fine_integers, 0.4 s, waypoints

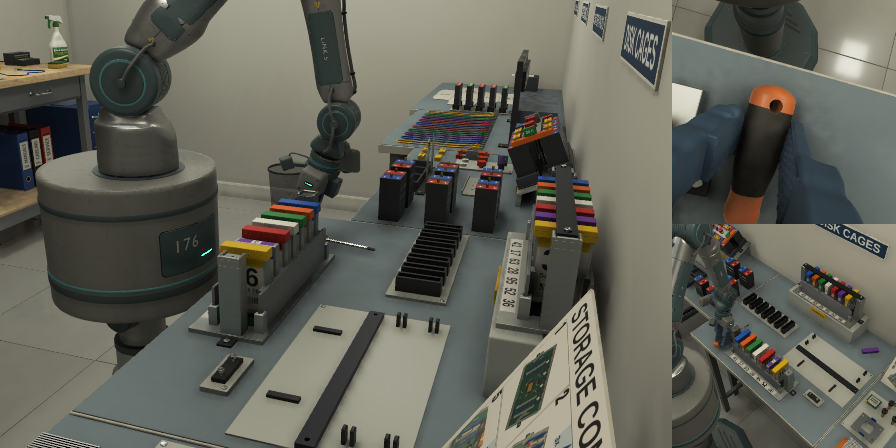R 281 197 873, -31 -7 -95, -24 97 0, 32. Base. Camera 1017 -831 1343, -50 79 -34, 84 54 2
28132,19678,87280,3361,-28004,541,3192,0,0,0

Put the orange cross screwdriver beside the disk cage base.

28157,19689,87040,3389,-28057,473,4405,3,0,0
